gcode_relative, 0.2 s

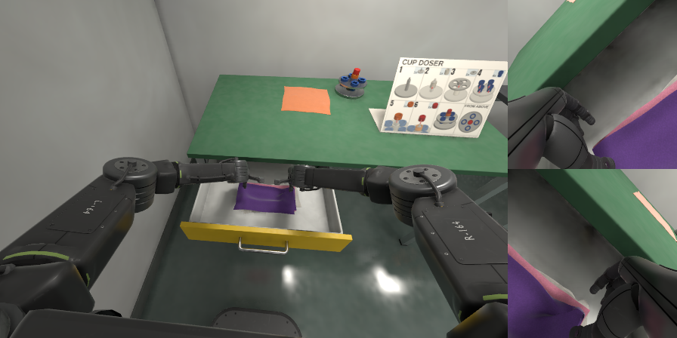R 614 -101 779, 0 0 -100, 100 1 0, 30, tips 13 10 105, 13 68 105, 6 36 63, -8 34 55, -18 33 50. L 613 82 783, 0 0 -100, -100 -1 0, 30, tips 12 -10 105, 13 -69 106, 5 -36 62, -8 -34 56, -18 -33 50. Base. Head 5 50. Camera 132 7 1440, 64 6 -77, 9 -100 0

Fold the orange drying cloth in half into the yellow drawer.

T1 G91 G1 X-5.1 Y2.4 Z25.6
T2 G91 G1 X-4.5 Y1.6 Z27.4 A0.0 B0.0 C0.0 S29.9
